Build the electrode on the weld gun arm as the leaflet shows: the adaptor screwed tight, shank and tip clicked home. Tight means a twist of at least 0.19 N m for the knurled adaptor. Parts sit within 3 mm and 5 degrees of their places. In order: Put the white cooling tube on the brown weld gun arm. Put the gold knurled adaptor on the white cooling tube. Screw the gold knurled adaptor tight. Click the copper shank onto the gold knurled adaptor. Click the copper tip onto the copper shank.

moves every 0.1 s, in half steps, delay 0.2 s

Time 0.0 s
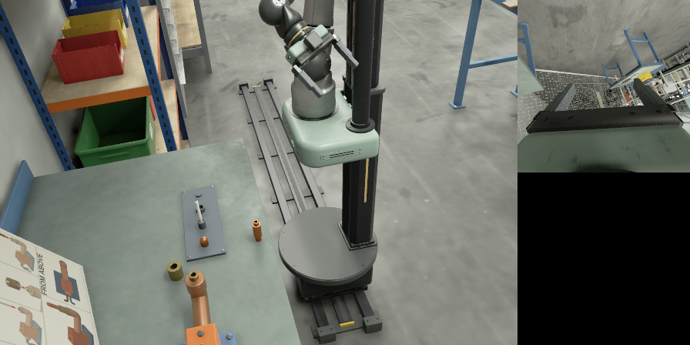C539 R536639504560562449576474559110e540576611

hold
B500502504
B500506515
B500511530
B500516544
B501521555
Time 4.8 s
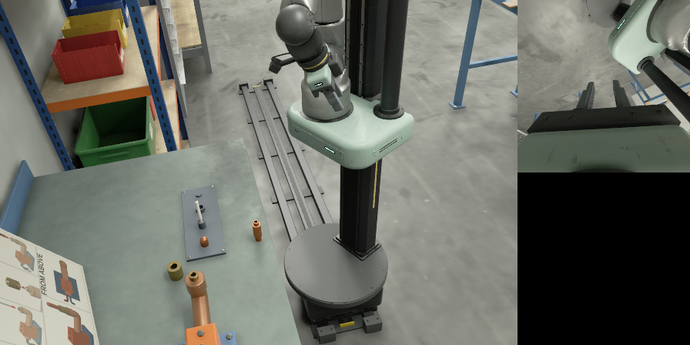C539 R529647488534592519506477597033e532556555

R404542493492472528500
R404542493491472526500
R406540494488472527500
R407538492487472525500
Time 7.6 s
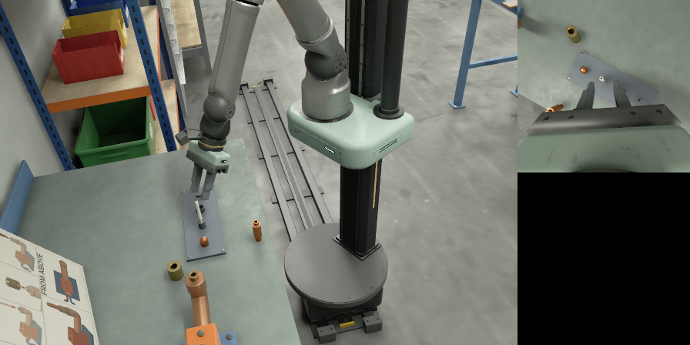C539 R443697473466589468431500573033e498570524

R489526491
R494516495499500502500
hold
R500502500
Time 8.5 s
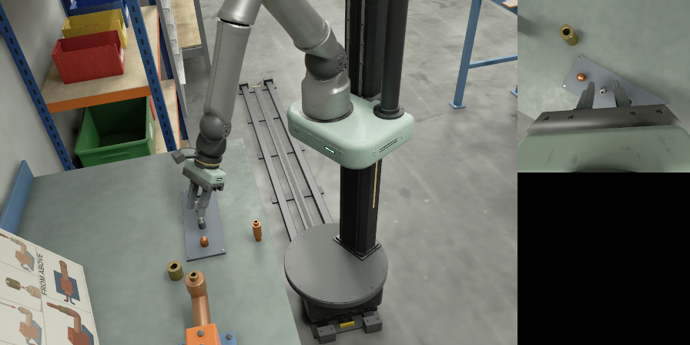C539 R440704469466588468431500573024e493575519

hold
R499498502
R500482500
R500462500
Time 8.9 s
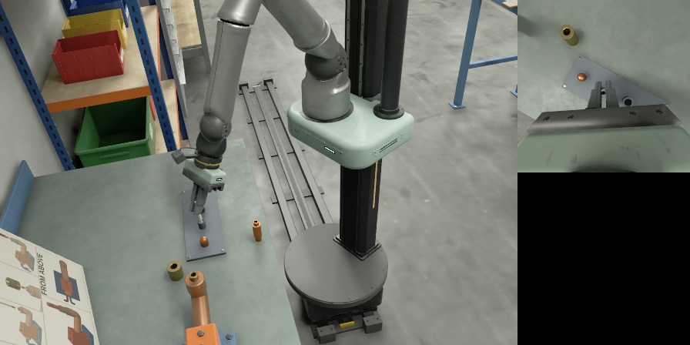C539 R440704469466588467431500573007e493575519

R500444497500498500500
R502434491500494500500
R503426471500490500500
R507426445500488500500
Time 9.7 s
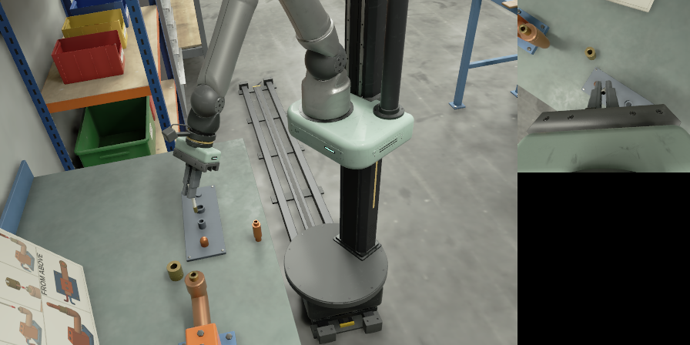C539 R441680456469588464424500565007e502567527

R512458405498488499500
R509460406500488500500
R510464407499490502500
R512468408499490502500
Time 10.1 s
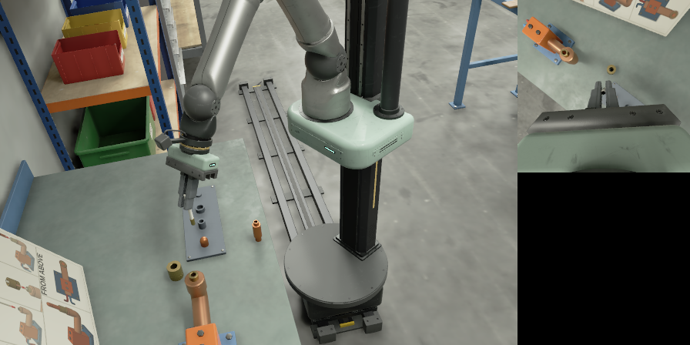C539 R444670433473588462418500558007e501571520

R509474411500490500500
R508482416500490500500
R509498424497490500500
R507510438497492500500
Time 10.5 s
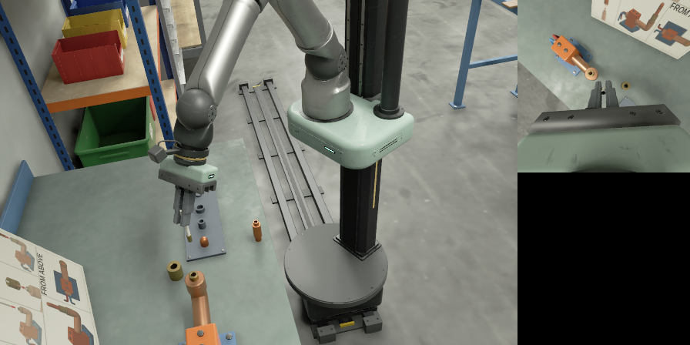C539 R446665415476588460415500552007e499577510

R505524463
R503530484
R500526497
R499520502
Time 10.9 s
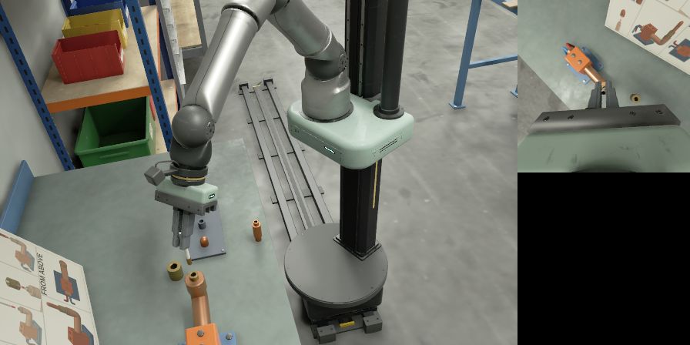C539 R447668404477588458413500548007e497583504

R500510500
hold
R500500500
hold
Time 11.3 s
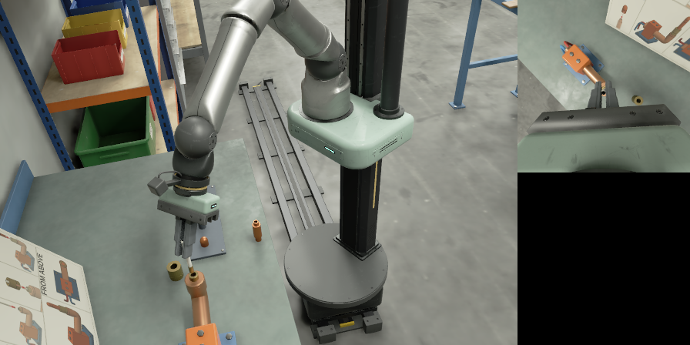C539 R447671404477588458413500548007e497584503

hold
R502506501
R502512501
R500514500
R500516500
R500520500
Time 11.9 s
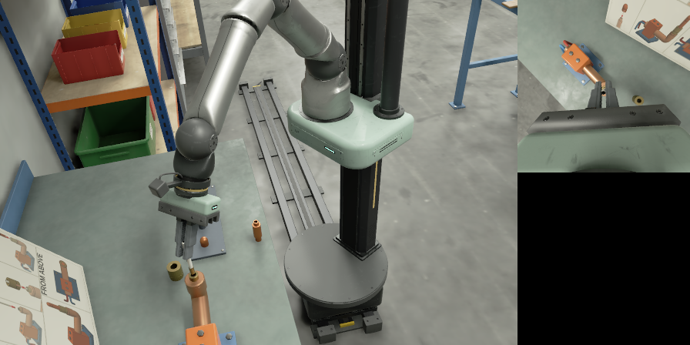C539 R447673404477588458413500549007e496584503

R500522500
R500520500
R500514500
R500508500
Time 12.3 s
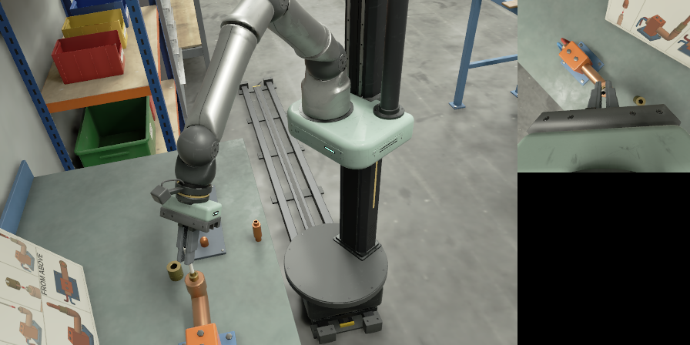C539 R447677404477588458413500548007e496586501

hold
hold
R500504500500500500540
R500504500500500500540
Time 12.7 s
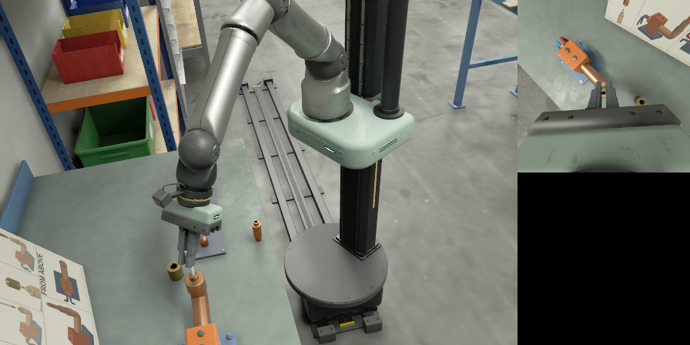C539 R447678404477588458413500549007e496586501

R500500500500500500531
R500498500
hold
hold
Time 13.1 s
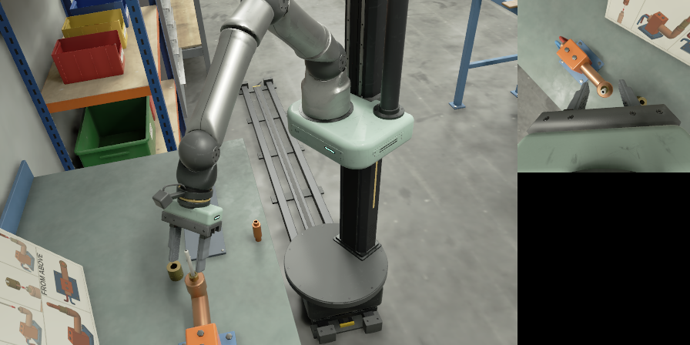C539 R447679404477588458413500549056e496586501

R503490505500498500500
R507472514
R512458520504492498500
R515454526509478495500
R507464529512468495500
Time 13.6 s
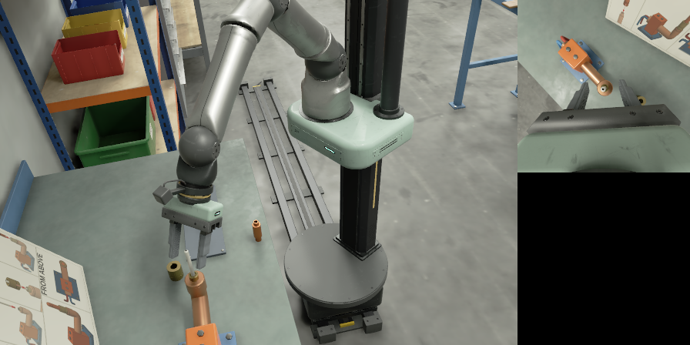C539 R449675406478588458412500547056e496583505

R498482530514466496500
R488504529514466496500
R478524529514466496500
R473534529514466496500
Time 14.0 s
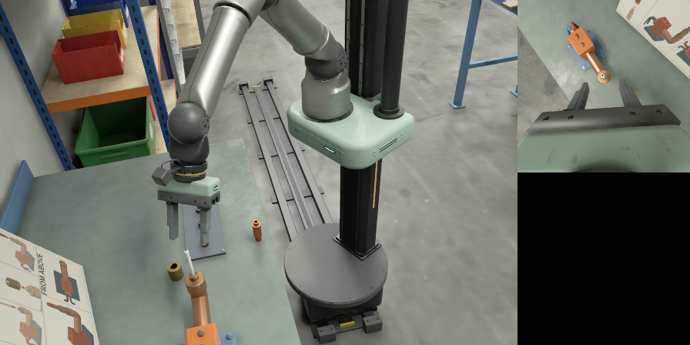C539 R449669413491593464403500522056e490582511

R471534528514466499500
R470534530514466499500
R471534531514466499500
R470536530514466502500
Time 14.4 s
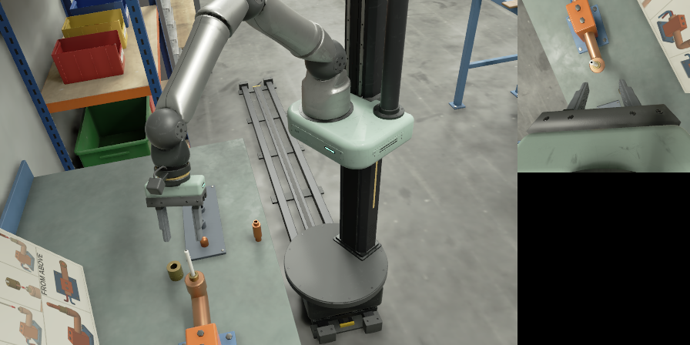C539 R444675419500596472400500499056e480589511

R470534530513466503500
R470534530515466504500
R470534530513466506500
R471536528512466505500
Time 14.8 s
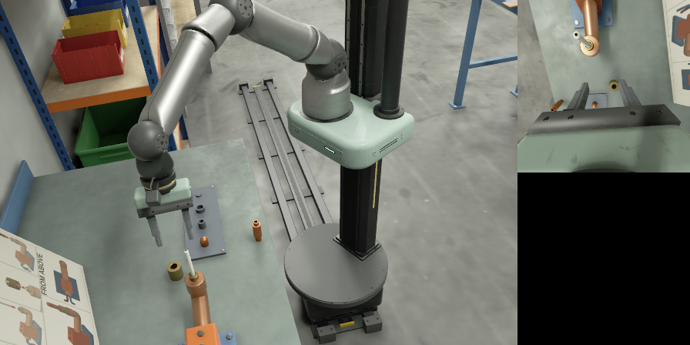C539 R437683425505598483404500473056e474596510

R472536527513466506500
R478538520512468507500
R484540513509472508500
R489544509508476506500
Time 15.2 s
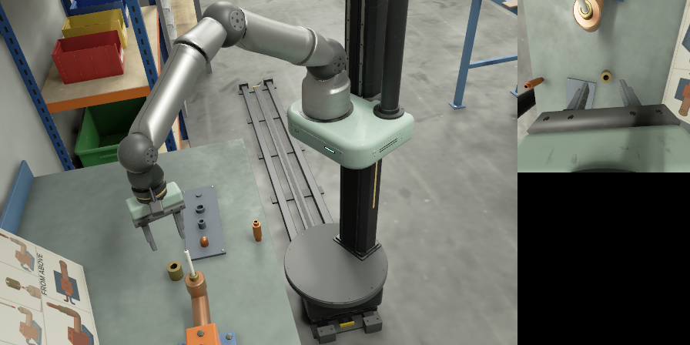C539 R431691431504600494414500449056e471602508

R496546505506482505500
R500540500503490503500
R500528500
R500518500
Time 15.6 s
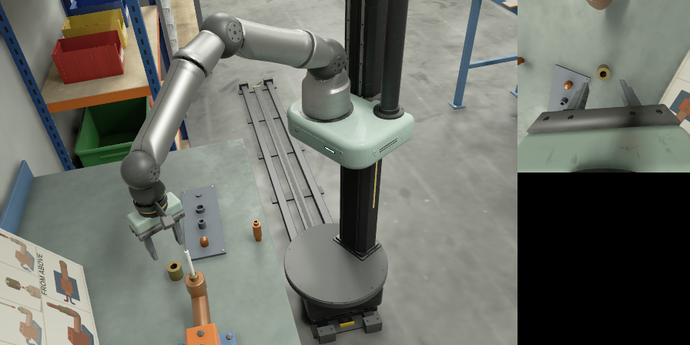C539 R429701433500600500424500435056e469606505

hold
hold
hold
hold
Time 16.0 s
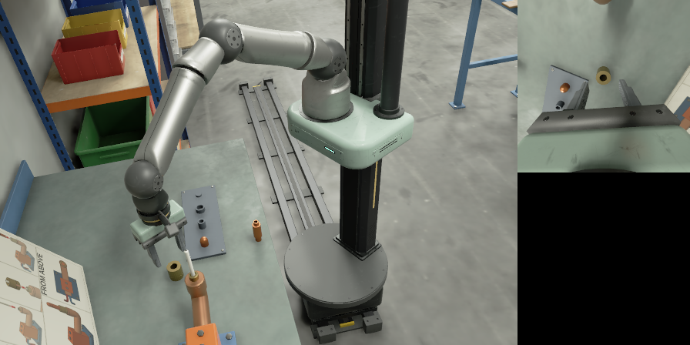C539 R429704433500600500424500435056e469607505

R500520500
R500542500
R502554501
R502554501
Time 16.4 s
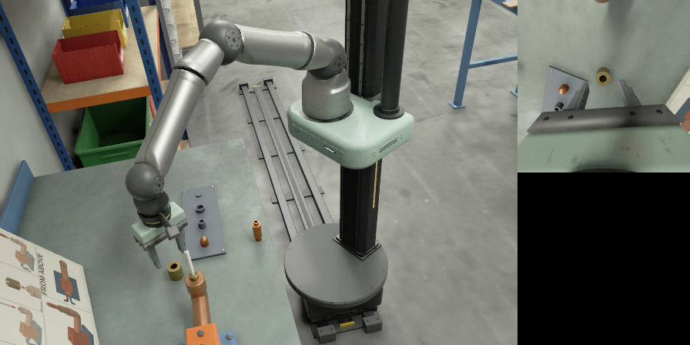C539 R429708433500600500424500435056e468610504

R500540500
R501526498
hold
R500504500
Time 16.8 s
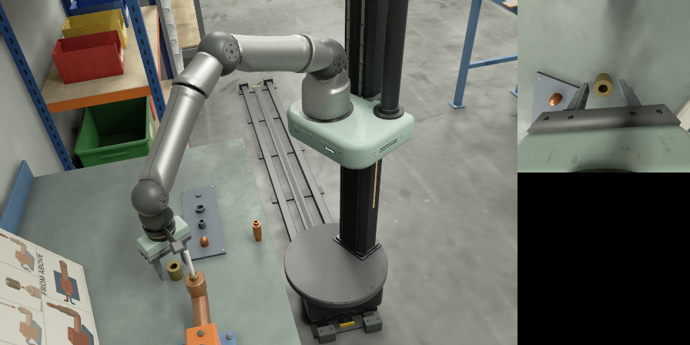C539 R429717433500600500424500435056e467614502

hold
hold
R500500500502500501460
R500500500502500501460
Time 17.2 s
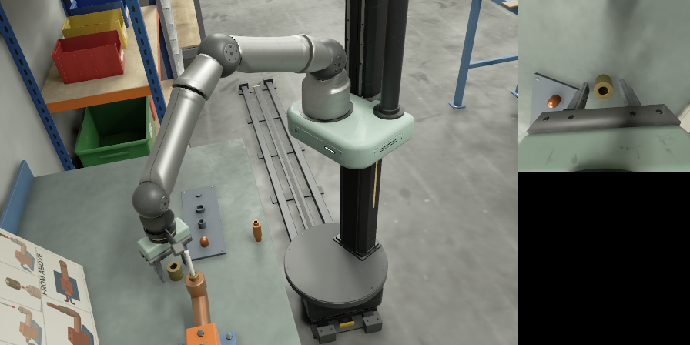C539 R429718433500600500424500435056e467615502

R500500500500500500460
R499500502500500500490
R500496500500500500490
R500480500500500500490
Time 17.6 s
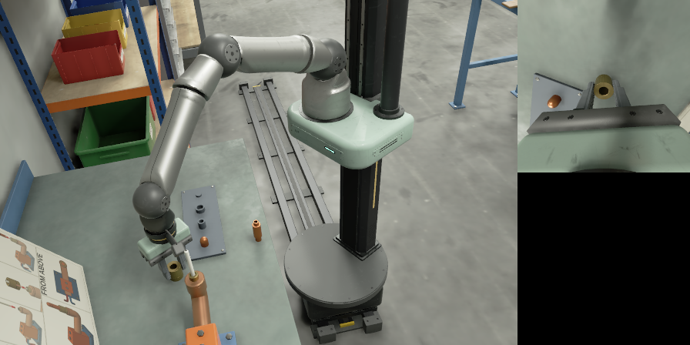C539 R429718433500600500424500435033e467615502

R500460500500498500500
R502450501500488500500
R500448500500476500500
R500448500501468498500
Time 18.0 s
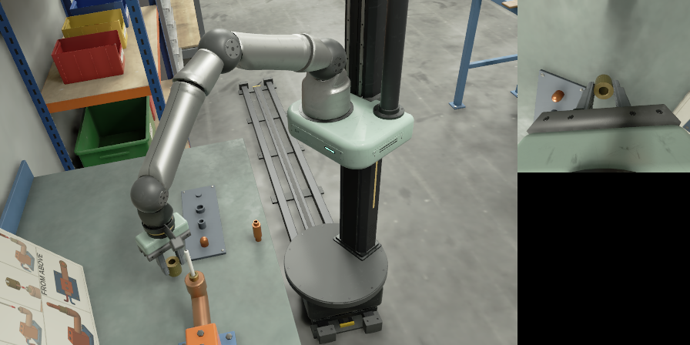C539 R429711433500600500427500432033e468611503

R498444499500466500500
R501444498500464500500
R503444497500464500500
R504446493500464500500
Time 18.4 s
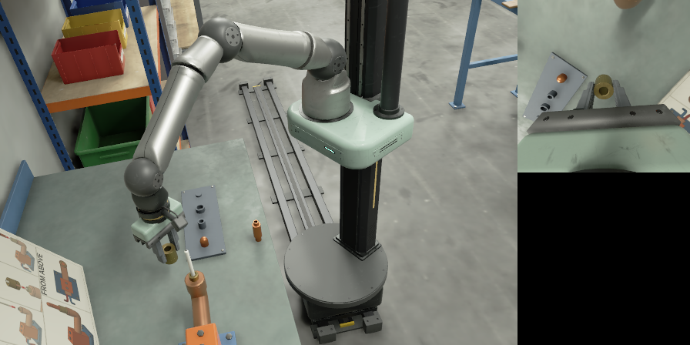C539 R429699433500600500446500416033e469606506

R506446490500464500500
R509446489500464500500
R512448486500464500500
R511450483500464500500
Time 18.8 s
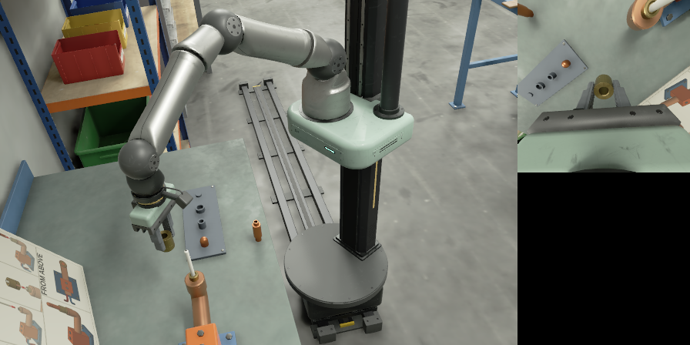C539 R431687431499600500472500404033e470602508

R514450480500464500500
R515450479500464500500
R516450477500464500500
R516452477500464500500
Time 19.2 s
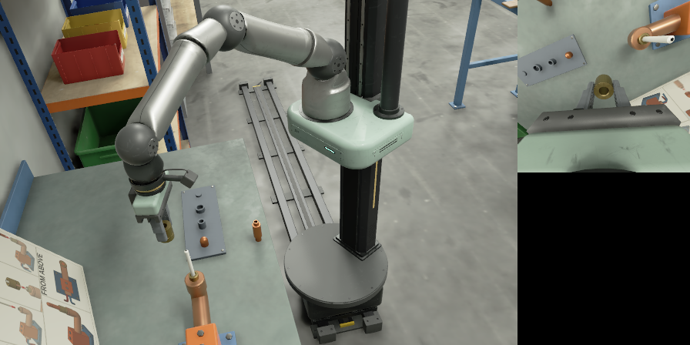C539 R434676427499600500500500400033e472601507

R515452479500464500500
R515452479500464500500
R516456477501466498500
R519462474501466498500
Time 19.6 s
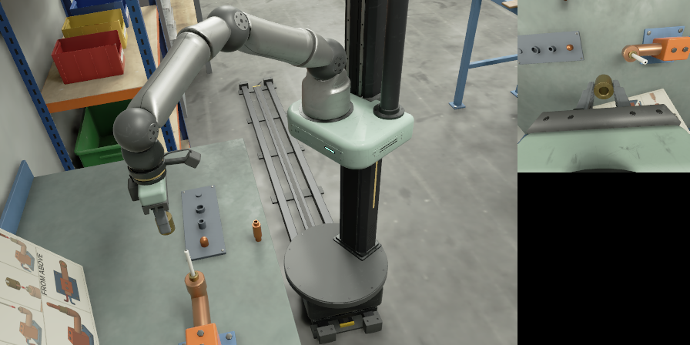C539 R437665422499600500527500404033e474601504

R520468473500466500500
R522474471500468500500
R523480470500468500500
R524490465500468500500
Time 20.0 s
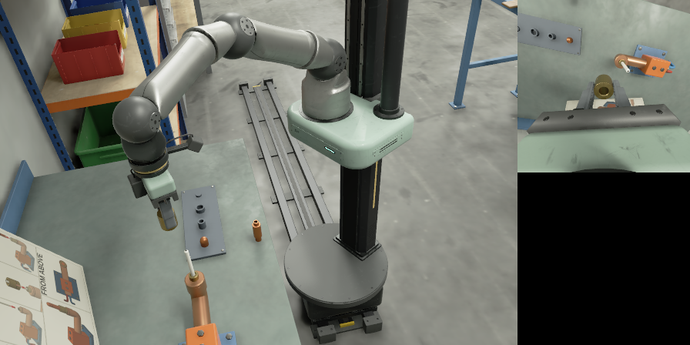C539 R441658416500600500551501414033e477604499

R524496465500470500500
R523504467500474500500
R520510473500478500500
R513522482499484502500
